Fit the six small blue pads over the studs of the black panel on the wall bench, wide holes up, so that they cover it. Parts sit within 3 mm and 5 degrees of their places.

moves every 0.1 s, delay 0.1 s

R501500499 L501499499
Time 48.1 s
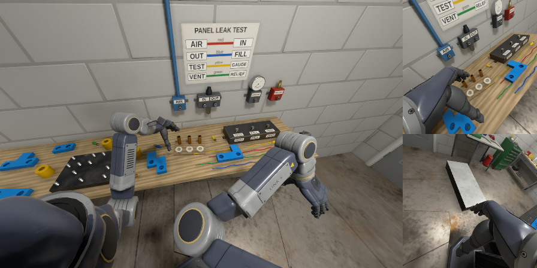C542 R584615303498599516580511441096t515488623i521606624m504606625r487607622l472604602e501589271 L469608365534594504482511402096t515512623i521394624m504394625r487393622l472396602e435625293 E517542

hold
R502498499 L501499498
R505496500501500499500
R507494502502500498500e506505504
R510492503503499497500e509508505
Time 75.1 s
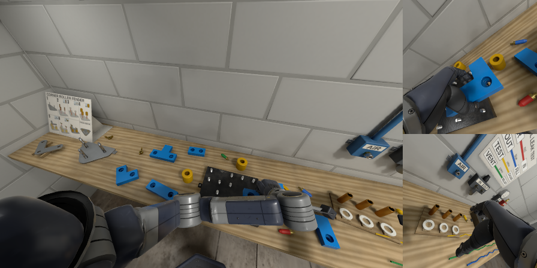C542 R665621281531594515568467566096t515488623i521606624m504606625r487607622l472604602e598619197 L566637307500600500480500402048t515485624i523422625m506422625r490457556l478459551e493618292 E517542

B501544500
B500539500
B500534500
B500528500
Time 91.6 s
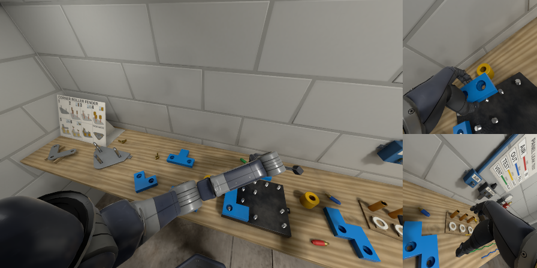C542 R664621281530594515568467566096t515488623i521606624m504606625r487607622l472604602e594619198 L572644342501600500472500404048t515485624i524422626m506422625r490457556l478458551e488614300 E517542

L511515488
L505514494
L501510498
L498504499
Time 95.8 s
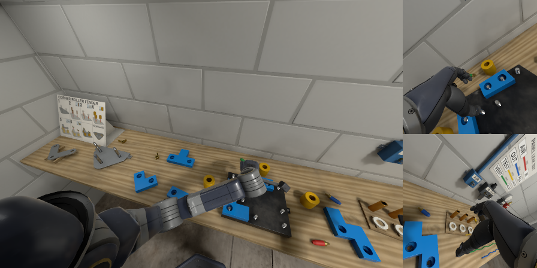C542 R664621281530594515568468566096t515488623i521606624m504606625r487607622l472604602e594619198 L557642335515598515469519407069t515495624i524411626m506411625r490460566l479461559e469629289 E517542

L448499489506502495500
L449500490504502498500
L449500491502502500500
L449500491501502501500
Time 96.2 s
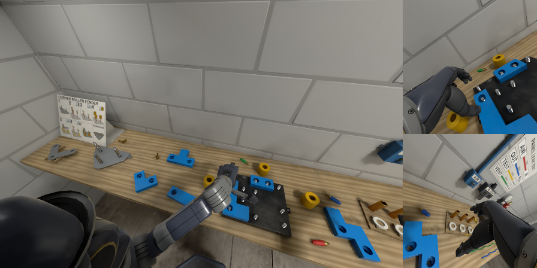C542 R664621281530594515568467566096t515488623i521606624m504606625r487607622l472604602e595619198 L532641330524594524468531410069t515495624i524411626m506411625r490460566l479461559e451637255 E517542

L449500491500502502500
L449500492498502503500
L450501492495503506500
L451502492492503509500
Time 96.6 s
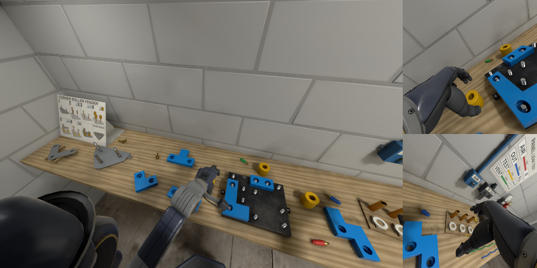C542 R665621281530594515568467566096t515488623i521606624m504606625r487607622l472604602e595619199 L513641328522595522465529411069t515495624i524411626m506411625r490460566l479461559e450634237 E517542

L453504493491502510500
L455508494490502511500
L460512494491502510500
L467516495493502508500
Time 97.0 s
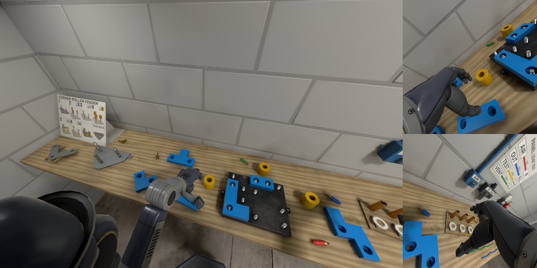C542 R665621281530594515568467566096t515488623i521606624m504606625r487607622l472604602e595619198 L492643324509599509458512410069t515495624i524411626m506411625r490460566l479461559e452633233 E517542

L476520496494502506500
L485524497e506497491
L492519499499500502500e505496490
L497509499
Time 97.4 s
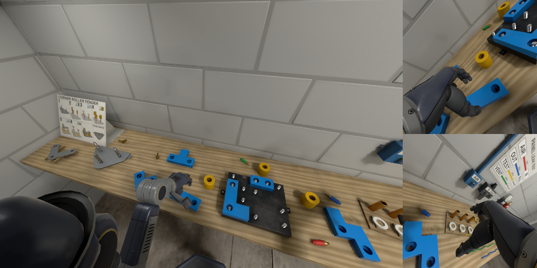C542 R665621281530594515568468566096t515488623i521606624m504606625r487607622l472604602e595619198 L481652322500600500455501410069t515495624i524411626m506411625r490460566l479461559e455632231 E517542

hold
hold
hold
L499511500500500499500
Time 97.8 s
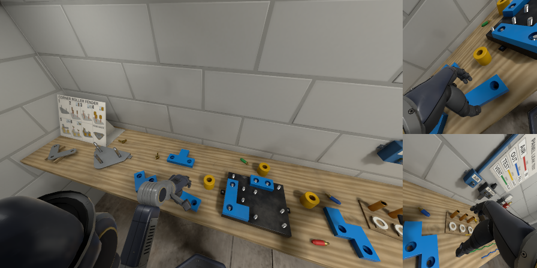C542 R665621281530594515568467566096t515488623i521606624m504606625r487607622l472604602e595619198 L480654322499600500456500410069t515495624i524411626m506411625r490460566l479461559e455632230 E517542

L499523500
L499525499
L499520499
L498514500
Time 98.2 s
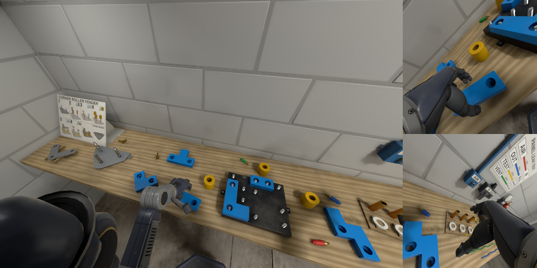C542 R665621281530594515568467566096t515488623i521606624m504606625r487607622l472604602e595619198 L481663322500600500455500410069t515495624i524411626m506411625r490460566l479461559e455631227 E517542

L498509500
L499504499
hold
hold
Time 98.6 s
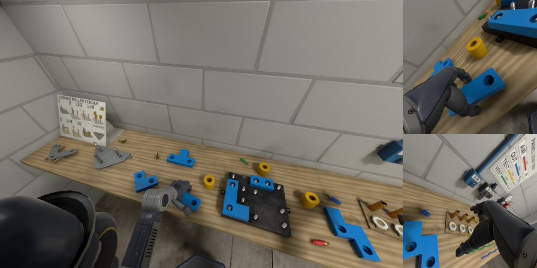C542 R665621281530594515568467566096t515488623i521606624m504606625r487607622l472604602e595619198 L480666322500600500456500410069t515495624i524411626m506411625r490460566l479461559e455630225 E517542

Lt500496500i500503500m500504500
Lt500488500i500511500m500512500
Lt500488500i500511500m500512500
Lt500490500i500511500m500507500
Li500501500m500502499r500500499
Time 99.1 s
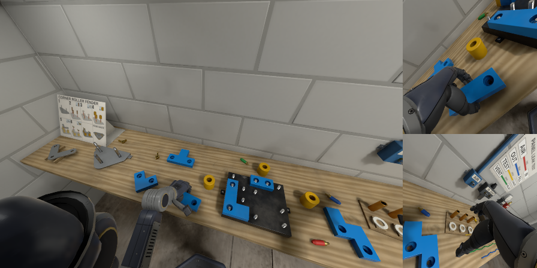C542 R665621281530594515568467566096t515488623i521606624m504606625r487607622l472604602e595619198 L480666322500600500456500410051t515486625i524420626m506421626r490460566l479461559e455630225 E517542

Lt501482497i499506499m500507498r500500497l500500498
Lt502470493i499512498m500513496
Lt503469492i499514498m500515496r500500497l501500497
Lt502468491i499518497m499519495r500500497
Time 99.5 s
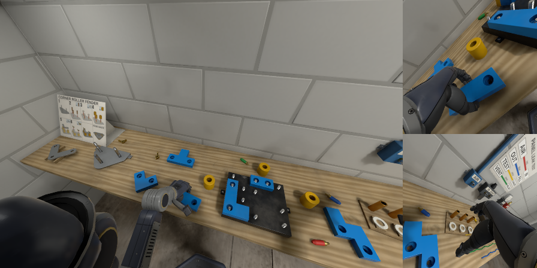C542 R665621281530594515568467566096t515488623i521606624m504606625r487607622l472604602e595619198 L480666322500600500456500410048t515483624i524421626m506421625r490460563l479460557e455630225 E517542

L499496499t502469492m499518495l501499498
L499492499t502471493i498516497r500500497l500500498
L499485500t502473493i498514497m500515496l500500498
L499479500t502476495i499512498m500513497r500500497l500500498
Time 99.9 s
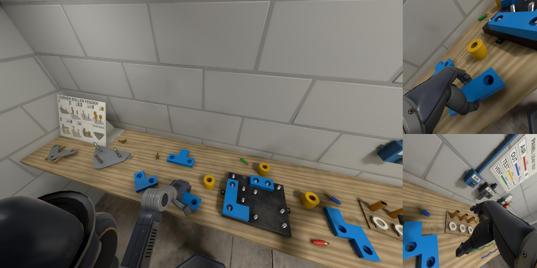C542 R665621281530594515568467566096t515488623i521606624m504606625r487607622l472604602e595619198 L480663322500600500456500410047t515484625i523422625m506422625r490460560l479460554e455630226 E517542

L499474499t501478495i499511498m500512497l500499498
L499474499t501479496i500510499m500511498r500499498l500499498
L499483499t501480497i499509499r500499498l500499498
hold
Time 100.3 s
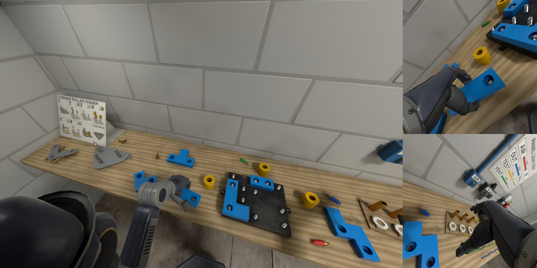C542 R665621281530594515568467566096t515488623i521606624m504606625r487607622l472604602e595619198 L480654322500600500456500410048t515484624i524422625m507422626r490459558l479459552e455632229 E517542

Lt501480496m499511497r500499499l500499499
hold
hold
Lt501478496i499511499m500512497r499498499
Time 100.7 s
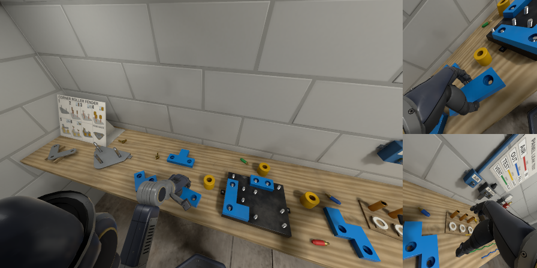C542 R665621281530594515568467566096t515488623i521606624m504606625r487607622l472604602e595619198 L480653322500600500456500410048t515485624i523422625m506422626r490458556l478458551e455632230 E517542

Lt501475495i499512498m500513497
L499500500
hold
hold
